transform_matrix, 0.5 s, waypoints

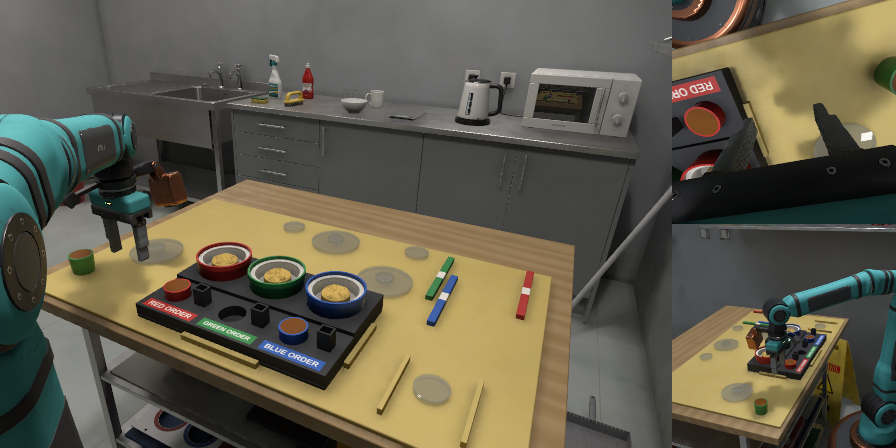R 455 268 106, 0 -1 -100, 11 99 -1, 66. Camera -148 -383 527, 86 31 -41, 35 -94 2
matrix: -0.994 0.112 0.004 0.455 0.112 0.994 -0.006 0.268 -0.005 -0.005 -1.000 0.106; gripper: 0.066

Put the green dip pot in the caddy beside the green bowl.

matrix: -0.994 0.111 0.002 0.474 0.111 0.994 0.002 0.423 -0.002 0.002 -1.000 0.095
